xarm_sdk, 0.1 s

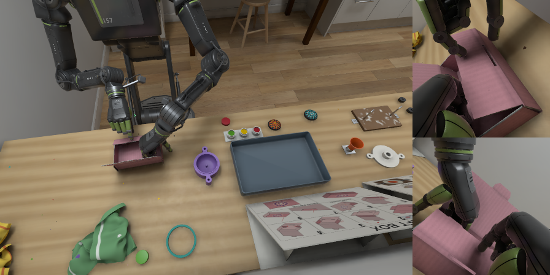R 463 -15 71, 45 5 -89, 88 12 45, 21, tips 15 21 125, 15 71 126, 6 44 74, -10 40 66, -21 39 59. L 529 65 18, 14 6 -99, -6 100 5, 63, tips 15 9 124, 15 -95 127, 6 -43 74, -10 -40 66, -22 -39 60. Base. Camera 920 207 749, -51 7 -86, 14 99 0
right.set_servo_cartesian([463.4, -15.2, 70.7, 153.2, 0.5, 97.5])
right.set_gripper_position(184)
right.move_thumb(14.9, 21.3, 124.6)
right.move_index(14.9, 70.7, 125.8)
right.move_middle(6.1, 43.5, 74.1)
right.move_ring(-9.6, 39.9, 66.0)
right.move_little(-21.4, 39.2, 59.4)
left.set_servo_cartesian([529.2, 64.6, 18.3, 177.2, 8.5, -176.8])
left.set_gripper_position(554)
left.move_thumb(15.2, 8.5, 123.9)
left.move_index(15.1, -94.8, 126.8)
left.move_middle(6.1, -43.4, 74.1)
left.move_ring(-9.5, -40.2, 65.8)
left.move_little(-21.6, -38.7, 60.1)
base.move(0.0, 0.0, 0.0)

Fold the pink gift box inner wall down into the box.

right.set_servo_cartesian([468.0, -14.9, 67.7, 152.9, 0.3, 97.5])
right.set_gripper_position(194)
right.move_thumb(14.8, 21.2, 124.8)
right.move_index(14.1, 73.4, 126.0)
right.move_middle(6.0, 43.7, 74.9)
right.move_ring(-9.6, 39.9, 66.4)
right.move_little(-21.2, 39.1, 59.8)
left.set_servo_cartesian([527.0, 67.7, 7.8, 175.0, 7.4, -177.2])
left.set_gripper_position(527)
left.move_thumb(15.4, 8.5, 123.9)
left.move_index(18.1, -89.3, 127.8)
left.move_middle(6.1, -43.4, 74.2)
left.move_ring(-9.6, -40.2, 65.8)
left.move_little(-22.5, -39.1, 60.0)
base.move(0.0, 0.1, 0.0)
